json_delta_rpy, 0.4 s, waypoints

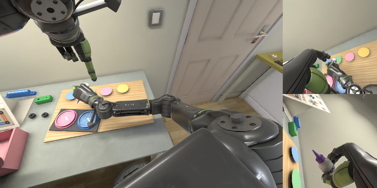R 592 41 135, 86 -8 -50, 42 68 60, 27, tips 15 25 125, 23 66 125, 6 68 125, -10 43 56, -22 42 51. L 425 -38 377, 0 0 -100, -100 0 0, 96, tips 15 12 123, 24 -105 124, 6 -106 125, -10 -40 66, -21 -39 60. Base. Camera 90 -39 590, 55 -32 -77, -50 -87 0

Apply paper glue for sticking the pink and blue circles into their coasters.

{"right": {"position": {"x": -10.3, "y": -88.2, "z": 4.3}, "rotation": {"roll": 31.3, "pitch": 5.6, "yaw": -12.7}, "grip": 0.13, "thumb": {"thumb_x": 0.2, "thumb_y": 10.3, "thumb_z": -2.2}, "index": {"index_x": -0.3, "index_y": -4.8, "index_z": -1.0}, "middle": {"middle_x": -0.3, "middle_y": -5.2, "middle_z": -1.6}, "ring": {"ring_x": -0.1, "ring_y": 0.2, "ring_z": -0.4}, "little": {"little_x": 0.6, "little_y": -0.4, "little_z": 0.1}}, "left": {"position": {"x": 0.2, "y": -0.3, "z": -0.2}, "rotation": {"roll": 0.1, "pitch": 0.0, "yaw": 0.0}, "thumb": {"thumb_x": 0.0, "thumb_y": -0.3, "thumb_z": 0.1}, "index": {"index_x": -0.8, "index_y": -0.3, "index_z": -0.1}, "middle": {"middle_x": 0.1, "middle_y": 0.0, "middle_z": 0.0}, "ring": {"ring_x": -0.1, "ring_y": -0.1, "ring_z": -0.2}, "little": {"little_x": 0.5, "little_y": -0.2, "little_z": 0.5}}, "base": {"forward": 0.0, "left": 0.1, "turn_left": 0.0}}
